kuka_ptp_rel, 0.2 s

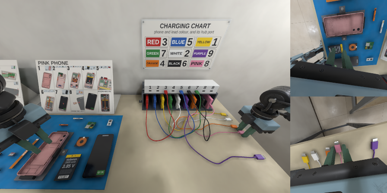R joints 127 74 -102 99 -89 85 -64, 481 -464 12, -1 0 -100, -100 2 1, 22. L joints 151 74 -104 132 -74 96 -52, 364 320 127, 0 0 -100, 94 -34 0, 21. Torso joints 361. Base. Head 0 37. Camera 216 0 426, 80 0 -61, 0 -100 0

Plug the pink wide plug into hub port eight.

R: PTP_REL {A1 0.01, A2 0.13, A3 0.01, A4 0.16, A5 -0.06, A6 -0.07, A7 0.05}
R: GRIP(1.7)
L: PTP_REL {A1 0.03, A2 0.03, A3 0.02, A4 0.06, A5 0.02, A6 0.02, A7 0.03}
